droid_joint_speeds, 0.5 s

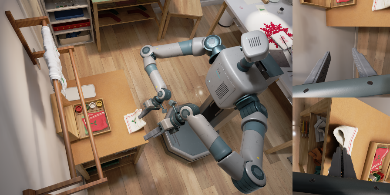R joints 59 29 -85 123 28 -90 -2, 575 -60 67, 56 9 -83, 83 0 56, 3. L joints 118 41 -100 121 -103 79 -1, 637 173 400, 58 -1 -81, -81 -13 -58, 59. Torso joints 708. Base. Camera 898 434 1448, -26 -40 -88, -93 34 13

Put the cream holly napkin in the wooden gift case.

[0.22, -0.06, 0.24, -0.44, 0.90, -0.02, -0.37, 1.00, 0.00, 0.00, 0.00, 0.00, 0.00, 0.00, 0.00, 0.54, 0.000, 0.000, 0.000, 0.000]
